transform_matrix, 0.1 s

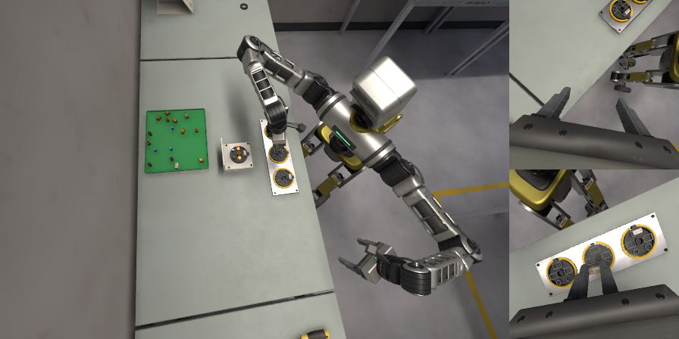R 273 -151 115, -23 20 -95, 65 76 0, 21. L 379 306 177, 0 -42 -91, -100 -1 0, 84. Base. Camera 700 61 953, -29 -21 -93, -77 63 10
right matrix: -0.723 0.653 -0.226 0.273 0.623 0.757 0.196 -0.151 0.299 0.001 -0.954 0.115; gripper: 0.021
left matrix: 0.005 -1.000 0.002 0.379 -0.908 -0.005 -0.419 0.306 0.419 0.000 -0.908 0.177; gripper: 0.084
base: 0.000 0.000 0.000

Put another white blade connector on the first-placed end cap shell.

right matrix: -0.807 0.531 -0.260 0.252 0.504 0.847 0.166 -0.131 0.308 0.003 -0.951 0.087; gripper: 0.000
left matrix: 0.005 -1.000 0.003 0.379 -0.908 -0.005 -0.419 0.306 0.419 -0.001 -0.908 0.177
